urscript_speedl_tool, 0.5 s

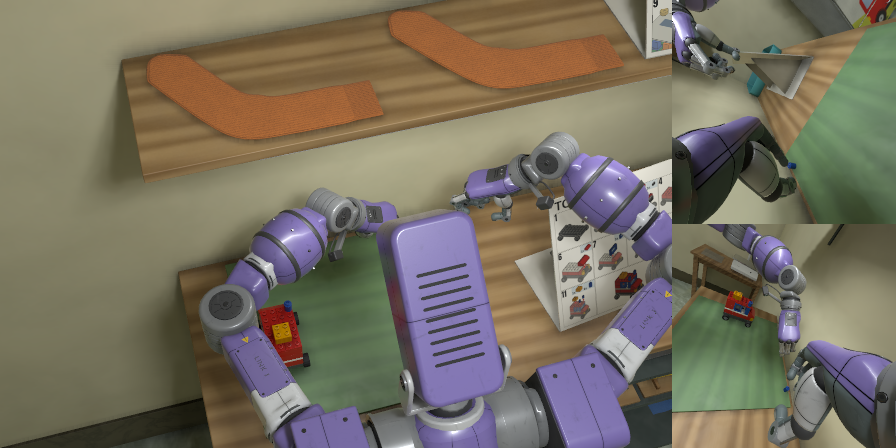R 282 1350 1008, 0 100 0, -97 0 24, 25, tips 16 19 106, 16 74 108, 6 43 74, -10 40 66. L 84 1457 1047, -6 91 40, -99 1 -15, 8, tips 15 -30 124, 16 -63 124, 6 -44 73, -10 -40 66. Base. Camera 2361, 0 81 59, 100 0 0

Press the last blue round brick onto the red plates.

speedl(in_tool([0.000, 0.000, 0.000, 0.00, 0.00, 0.00]), a=5) # right
rq_move(189) # right
set_thumb([0.000, 0.000, 0.000]) # right
set_index([0.000, 0.000, 0.000]) # right
set_middle([0.000, 0.000, 0.000]) # right
set_ring([0.000, 0.000, 0.000]) # right
speedl(in_tool([-0.073, -0.134, 0.143, 0.00, -0.22, 0.04]), a=5) # left
rq_move(216) # left
set_thumb([-0.001, 0.007, 0.001]) # left
set_index([-0.002, -0.010, 0.002]) # left
set_middle([0.001, 0.000, 0.004]) # left
set_ring([0.000, 0.000, 0.002]) # left
set_base([0.000, 0.000, 0.000])
